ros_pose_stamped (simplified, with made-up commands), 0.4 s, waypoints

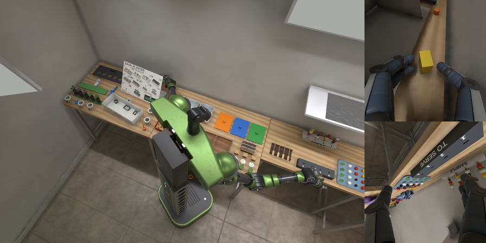R 782 -556 131, 76 3 -64, 15 96 23, 126, tips 0 -75 146, 12 74 147, -12 74 147. L 270 953 39, -49 63 -60, 76 65 5, 42, tips 0 31 146, 12 -28 147, -12 -29 147. Base. Camera -317 -449 1694, 28 45 -85, 84 -54 0
right_pose: {position: {x: 0.7817, y: -0.5555, z: 0.1313}, orientation: {x: 0.117, y: 0.899, z: 0.072, w: 0.416}}
right_gripper: {position: 0.1261}
right_thumb: {thumb_x: 0.0000, thumb_y: -0.0749, thumb_z: 0.1456}
right_index: {index_x: 0.0115, index_y: 0.0737, index_z: 0.1467}
right_middle: {middle_x: -0.0115, middle_y: 0.0737, middle_z: 0.1467}
left_pose: {position: {x: 0.2701, y: 0.9527, z: 0.0391}, orientation: {x: -0.364, y: -0.818, z: -0.209, w: 0.394}}
left_gripper: {position: 0.0425}
left_thumb: {thumb_x: 0.0000, thumb_y: 0.0311, thumb_z: 0.1456}
left_index: {index_x: 0.0115, index_y: -0.0285, index_z: 0.1465}
left_middle: {middle_x: -0.0115, middle_y: -0.0285, middle_z: 0.1465}
base: {forward: 0.0000, left: 0.0000, turn_left: 0.000}

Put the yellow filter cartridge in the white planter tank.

right_pose: {position: {x: 0.7817, y: -0.5557, z: 0.1311}, orientation: {x: 0.117, y: 0.899, z: 0.072, w: 0.416}}
right_thumb: {thumb_x: 0.0000, thumb_y: -0.0748, thumb_z: 0.1456}
right_index: {index_x: 0.0115, index_y: 0.0736, index_z: 0.1468}
right_middle: {middle_x: -0.0115, middle_y: 0.0736, middle_z: 0.1468}
left_pose: {position: {x: 0.2636, y: 0.9582, z: 0.0390}, orientation: {x: -0.364, y: -0.818, z: -0.208, w: 0.393}}
left_gripper: {position: 0.0418}
left_thumb: {thumb_x: 0.0000, thumb_y: 0.0299, thumb_z: 0.1456}
left_index: {index_x: 0.0115, index_y: -0.0288, index_z: 0.1466}
left_middle: {middle_x: -0.0115, middle_y: -0.0288, middle_z: 0.1466}
base: {forward: 0.0000, left: -0.0001, turn_left: 0.000}
